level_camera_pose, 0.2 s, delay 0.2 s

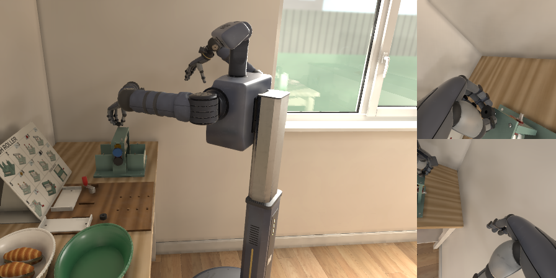R -61 314 1797, 0 100 0, -86 0 50, 96, tips 15 -12 123, 21 106 124, 4 106 125, -13 107 122, -28 104 102. L -450 525 1635, -3 100 -2, 88 1 -48, 17, tips 15 -29 124, 20 -61 125, 4 -62 125, -12 -56 122, -28 -58 109. Base. Camera 731, 1 34 94, 100 -4 0
R485578699500600500414500550096t500500500i500500500m500500500r500500500l500500500 L388631659497600498588501452017t500500500i500500500m500500500r500500500l500500500 B500500500

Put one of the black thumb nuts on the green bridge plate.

L388633659497600498588502452003t501486496i500507498m501507497r500499500
